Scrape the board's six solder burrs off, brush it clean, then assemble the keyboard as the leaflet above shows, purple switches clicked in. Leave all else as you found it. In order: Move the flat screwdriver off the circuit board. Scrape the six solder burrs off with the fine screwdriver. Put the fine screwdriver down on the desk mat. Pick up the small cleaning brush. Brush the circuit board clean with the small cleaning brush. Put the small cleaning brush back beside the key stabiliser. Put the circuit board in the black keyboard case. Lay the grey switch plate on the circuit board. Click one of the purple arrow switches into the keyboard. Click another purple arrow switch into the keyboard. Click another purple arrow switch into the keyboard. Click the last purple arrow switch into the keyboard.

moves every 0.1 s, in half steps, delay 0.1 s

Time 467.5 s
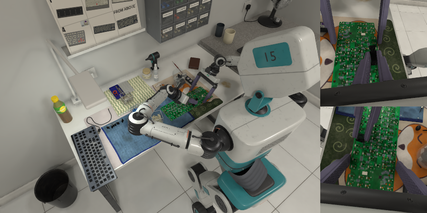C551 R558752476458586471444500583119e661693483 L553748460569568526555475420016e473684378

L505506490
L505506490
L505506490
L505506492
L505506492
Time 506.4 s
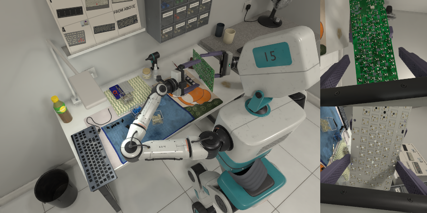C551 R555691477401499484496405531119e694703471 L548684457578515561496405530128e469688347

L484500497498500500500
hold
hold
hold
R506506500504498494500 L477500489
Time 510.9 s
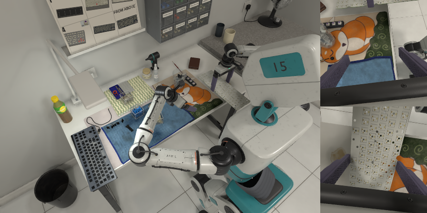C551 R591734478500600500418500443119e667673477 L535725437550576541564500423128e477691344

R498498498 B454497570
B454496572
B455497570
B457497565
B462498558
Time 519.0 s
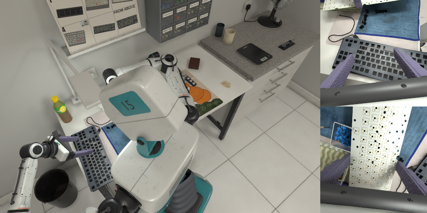C551 R439734433500600500431500427119e508671461 L402729376542576549575501434103e383693270

R490498467498526500500 L501526478500534500500
R490498467500526500500 L505530482498532500500
R490498471500522500500 L515540491498526500500
R492498476498518500500 L524548502500518500500e499516518
R495498484498514500500 L527542508e501514510
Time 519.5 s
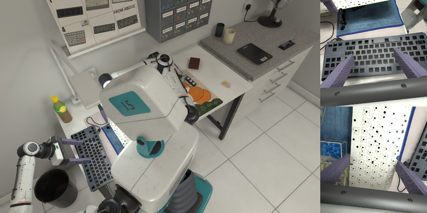C551 R436734424500600500416500446119e502670459 L404737371556576533551500414103e382698276

R497498488500508500500 L523530511500502502500e501510508
R500500494500504500500 L512518505
R500500498
hold
L500498500
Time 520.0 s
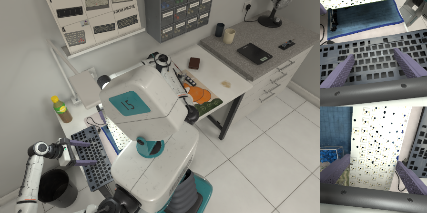C551 R436733421500600499412500453119e501669458 L408745373557576531547500412103e383700278

hold
hold
L500508500
L500516500
L500516500500500498500
L500512500
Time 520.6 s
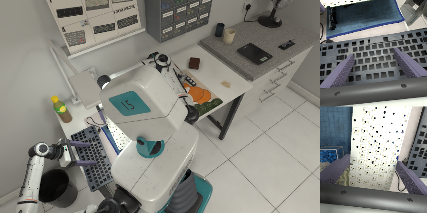C551 R436733421500600499412500453119e501669458 L408747373557576531548500412103e383701278

L500512500
L500510500
L500506500
hold
hold
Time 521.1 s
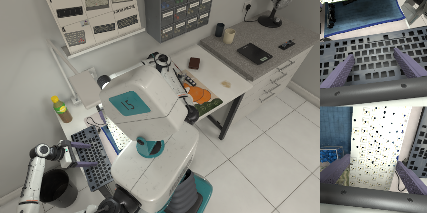C551 R436733421500600499412500453119e501669458 L408749373557576531547500412103e383703278

hold
L500500500500500500487
hold
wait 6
L500486502
L500470502
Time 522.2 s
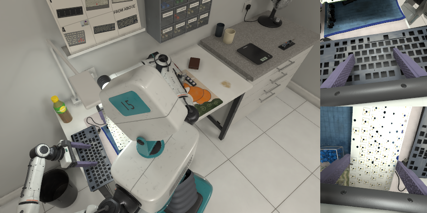C551 R436733421500600499412500453119e501669458 L408749373557576531547500412100e383703278

L500448500
L500432498
L498418500e494462502
L500414500
L500418500
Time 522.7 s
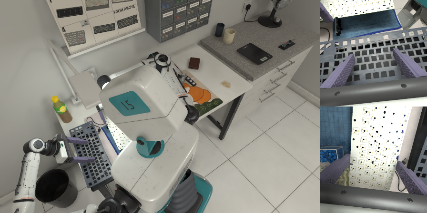C551 R436734421500600499412500453119e501669458 L408734373557576531548500412100e382696279

L500424500
L500440502
L500458502
L500478500
hold
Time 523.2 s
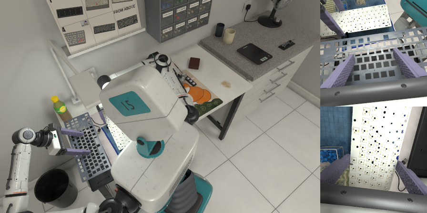C551 R436733421500600499412500453119e501669458 L408716373557576531547500412100e381689282

hold
hold
R487500481 L481500489
R471502458 L460502477500498500500e501496484
R460504443500498500500e444490472 L440506466e502496474
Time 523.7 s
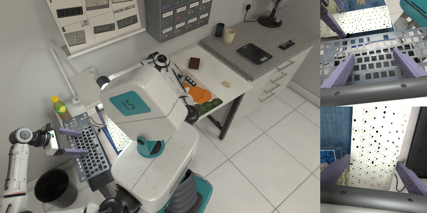C551 R433734418500600499412500453119e499669458 L405716371557576530547500412100e381689282

R456506437e440490466 L427506459500498500500e502498476
R452506435500498502500e437494460 L421506455500498502500e503498480
R454506435500496500500e439498458 L419508453498496502500e503500484
R454504435 L417508453e503498488
R454506435 L419508453500498502500
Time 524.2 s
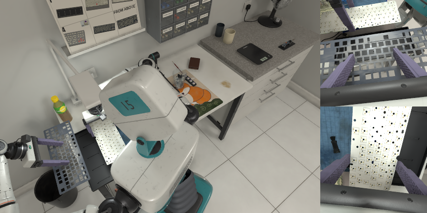C551 R421735401501600500413501451119e482667447 L384718359556576532550499413100e382689276

R454506435500498502500 L427506459500498502500
R452506435 L437504464498498502500
R452516439498498502500 L454504473498498502500
R452528445 L469502484
R464540464 L484500493
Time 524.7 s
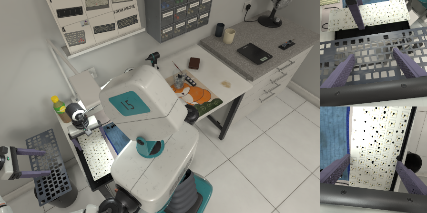C551 R407739383501600499414500450119e466669432 L367720349555577532551499414100e382688277

R477546484
R490542495
R498530498
R500514500
R502504500
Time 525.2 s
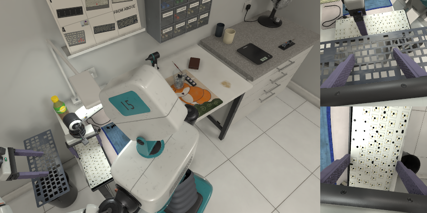C551 R403749379500600499414500450119e461675426 L366720349555577532551499414100e382688277

hold
hold
R502500502500498500507
R502502502
R502504500
R502504500
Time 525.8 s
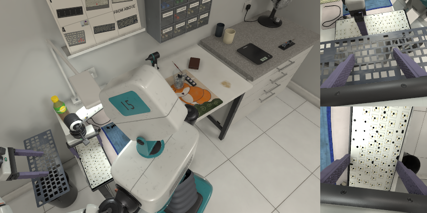C551 R403750379500600499414500449119e461676427 L366720349555577532551499414100e382688277

hold
R502502500500500500500
hold
hold
R500500500500500500510
R500500500500500500504
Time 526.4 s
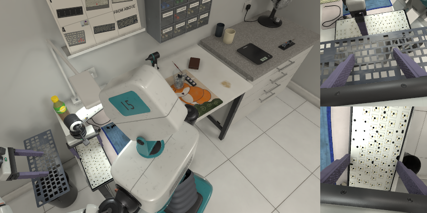C551 R403750379500600500414500449119e461676427 L366720349555577532551499414100e382688277

hold
hold
hold
hold
hold
hold
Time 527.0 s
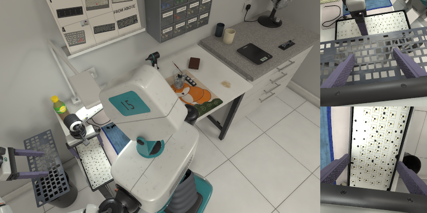C551 R403750379500600500414500449123e461676426 L366720349555577532551499414100e382688277

R500482502498500500500
R501462510
R498450532492500497500
R495446552485500491500
R496446566483500489500
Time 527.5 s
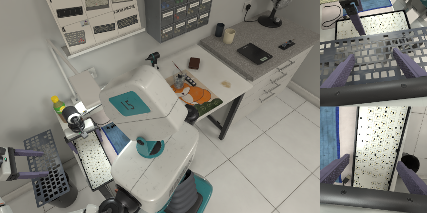C551 R403742384502600495414500449123e463673429 L366720349555577532551500414100e382688277

R496446566483500489500
R496450562485500491500
R498458554487500493500
R499468540492500495500
R500478526496500494500
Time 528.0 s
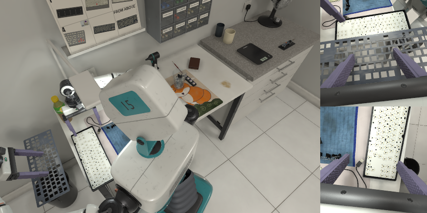C551 R402728401511598481414499449123e467672434 L366720349555577532551499414100e382688277

R499488512
R500498504500500500500
R500500500
hold
hold
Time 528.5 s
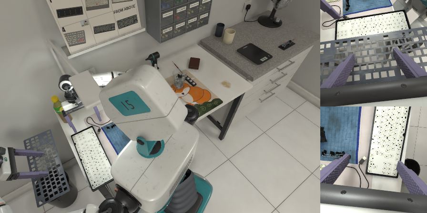C551 R402726404513597479414500449123e466671433 L366720349555577532551499414100e382688277

hold
L519510511
L542522523
L560532534502500498500e503518482
L573538541e505522482
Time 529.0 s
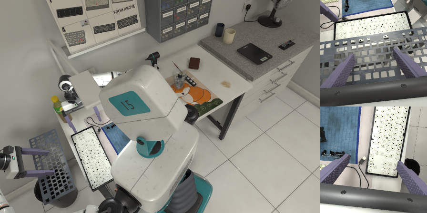C551 R402726403512597479414500449123e466671433 L372724353554578532551500414100e382690276

L579544545e503522490
L579542545502500498500
L575542543
L571540541
L569540541500500498500
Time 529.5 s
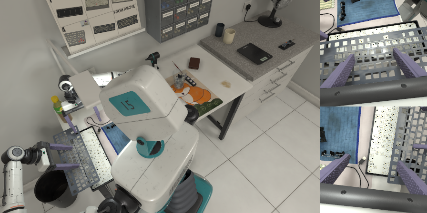C551 R402726403512597479414500449123e466671433 L393736365555577533552500414100e383696273

L563538538
L548536529e499512516
L533532520
L517526511
L506522502
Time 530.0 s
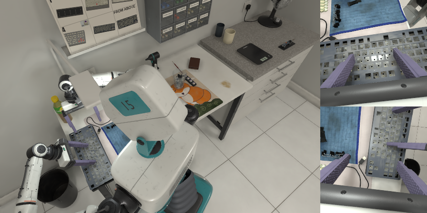C551 R402726403512597479414500449123e466671433 L407746373555576533552500414100e383701277

L500512498
hold
hold
L500498500
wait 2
L498500502
hold
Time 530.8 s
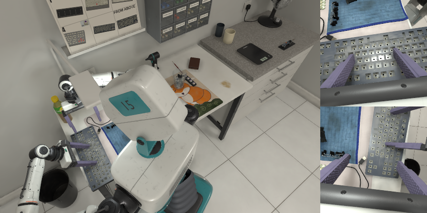C551 R402726403512597479414500449123e466671433 L407749373555576533552500414100e383702277

L500500500
R500500500 L500502500
hold
L500502500
hold
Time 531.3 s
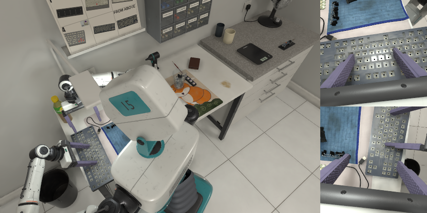C551 R402726403512597479414500449123e466671433 L407749373556576533552500414100e383702277

hold
L500498500
hold
hold
hold
L500500500500500500510
L500500500500500500504
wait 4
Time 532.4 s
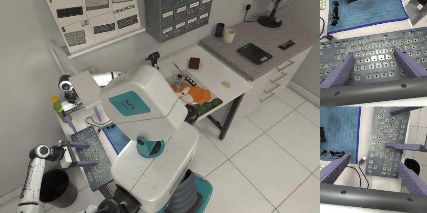C551 R402726403512597479414500449123e466671433 L407749373556576533552500414104e383703277

hold
L500498500
L500494500
L500488500
L500482498
L500478498
L500478500
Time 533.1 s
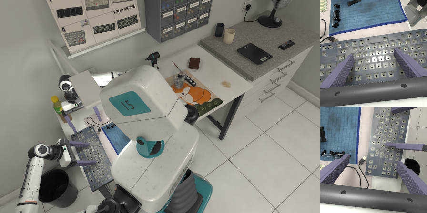C551 R402726403512597479414500449123e466671433 L407746373555576533552500414104e383702277

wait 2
L500500500
hold
R502500504500502500460 L500498500
R519502519500510500460 L500494500
R539504538502522500460 L500488500
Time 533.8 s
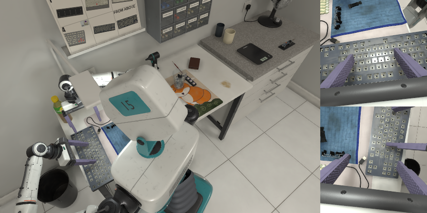C551 R402726404512597479414500449123e467671433 L407744373556576533552500414104e383701277

R560504558502536500500 L500482500
R575504575504544500460 L500478500
R584506583504548500460 L500478498500498500500
R588508584504550498460 L500476494498496500500
R588508586502552498460e616502554 L495476488498490500500
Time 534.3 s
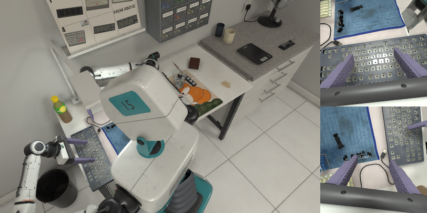C551 R417727418505598480403500477081e489672453 L407739373555576533552500414104e383699277

R588508586502552498471e617502542 L493478482498486500500
R588506584504550498500 L490480475500482500500
R592506582506550498500 L488482473500478500500
R597506574504552498500 L488484471498478500500
R603506565504552498500 L488482471496478502500
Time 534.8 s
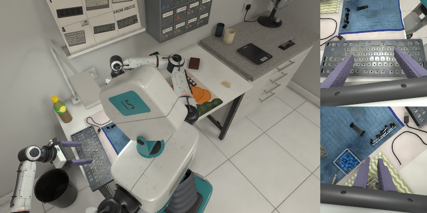C551 R444730444495598483405500531020e522674464 L405733368549577541564499423104e384696267

R610506555504552496500 L488482471498478502500
R615504544502552496500 L488482471498478500500
R617504534502552496500 L488482469498478500500
R618504530502550494500 L488482471498478500500
R620502528502550494500 L488484471498478500500
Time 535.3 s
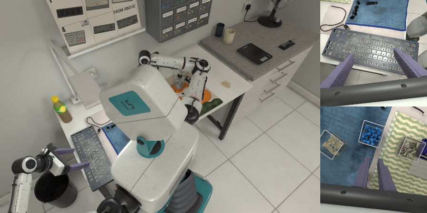C551 R475731459489599490433500574020e555681460 L402728359538578549580499440104e389692254

R620504528502550494500 L488484469498478500500
R620504528502550494500e582540440 L488482469498478500500
R622502528502550494500e572544437 L488482471498478502500e526484464
R620504530502550494500e566532433 L488482471498478502500
R621506534502552494500e561504430 L488482469498478500500
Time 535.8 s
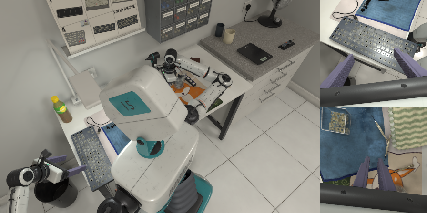C551 R505732465490599496471501596020e581693444 L398724352528579554590499457104e396689243

R619506540499552492500e556478432 L486484469496478500500
R617506546500550494500e546458437 L486484469496478500500
R612508555500550494500e536442443 L488484471498480500500e513498485
R610508561502552494500e520452463 L488484471498482502500e525498478
R607508567502552494500 L488488475498482502500
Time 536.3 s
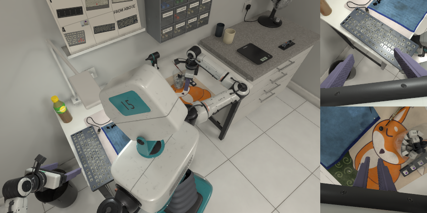C551 R542734478494600500526502597020e596686425 L395718342513581557598499479104e403687234

R599510570500552494500 L492488476500484500500
R565516574498554494500 L493490480500486500500
R525522576500556494500 L493490482498488500500
R480528567500548496500e462506561 L493492486498490500500
R449532553500536496500e460514559 L495494488498492500500
